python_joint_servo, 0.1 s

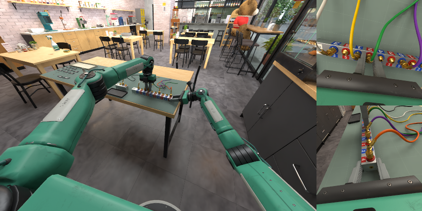R joints 57 4 -36 57 -91 65 -61, 767 90 20, 12 92 -38, 99 -13 0, 35. L joints 93 24 -92 46 -87 91 15, 799 279 50, 0 0 -100, -12 -99 0, 18. Torso joints 477. Camera 139 23 475, 74 20 -64, 26 -97 0
right.servo_j([0.991, 0.064, -0.632, 0.991, -1.590, 1.126, -1.057])
right.gripper.move(0.035)
left.servo_j([1.625, 0.422, -1.610, 0.799, -1.527, 1.593, 0.254])
left.gripper.move(0.018)
torso.move(0.477)

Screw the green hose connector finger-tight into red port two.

right.servo_j([0.993, 0.062, -0.632, 0.986, -1.587, 1.131, -1.062])
right.gripper.move(0.024)
left.servo_j([1.624, 0.422, -1.610, 0.799, -1.523, 1.594, 0.738])
